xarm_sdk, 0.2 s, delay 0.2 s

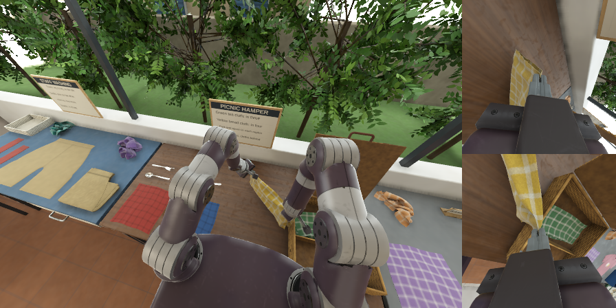R 372 -194 199, 27 -23 -94, 70 -62 35, 3. L 568 37 197, 45 -38 -81, 61 -53 59, 3. Base. Head 15 48. Camera 20 20 956, 64 17 -75, 26 -97 0
right.set_servo_cartesian([371.5, -194.3, 198.7, 159.4, -0.3, 48.7])
right.set_gripper_position(25)
left.set_servo_cartesian([567.7, 36.9, 197.4, 144.0, -0.2, 49.0])
left.set_gripper_position(26)
base.move(0.0, 0.0, 0.0)
head.move(15.0, 48.1)

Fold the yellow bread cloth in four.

right.set_servo_cartesian([371.6, -194.3, 198.7, 159.4, -0.3, 48.7])
right.set_gripper_position(49)
left.set_servo_cartesian([567.7, 37.0, 197.4, 144.0, -0.2, 49.0])
left.set_gripper_position(51)
